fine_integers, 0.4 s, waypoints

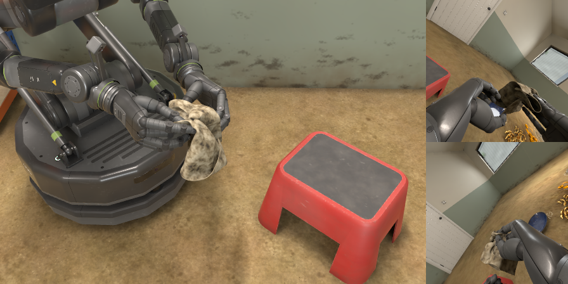R 477 -42 564, 61 78 -17, 79 -62 0, 0, tips 21 68 111, 21 83 129, 5 39 121, -12 68 122, -28 71 109. L 446 12 499, 53 -84 -14, -85 -53 0, 36, tips 15 -21 124, 21 -72 126, 4 -72 125, -12 -73 122, -28 -75 109. Camera 967 -396 1103, -54 46 -71, 67 74 -3
47732,-4161,56401,-18441,-8974,-15480,0,2104,6825,11075,2079,8318,12890,483,3913,12060,-1231,6840,12196,-2781,7097,10934,44608,1238,49939,17381,-9636,15111,3593,1507,-2137,12382,2101,-7240,12561,412,-7219,12511,-1236,-7295,12163,-2760,-7509,10930

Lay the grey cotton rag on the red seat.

47714,-4162,56429,-18423,-8977,-15478,0,1931,7357,10695,2043,7577,12911,535,3575,11850,-1228,6844,12193,-2773,7102,10932,45323,52,49839,17361,-9637,15109,2734,1505,-2511,12484,2102,-6647,12563,412,-6722,12511,-1236,-6795,12164,-2760,-7008,10930
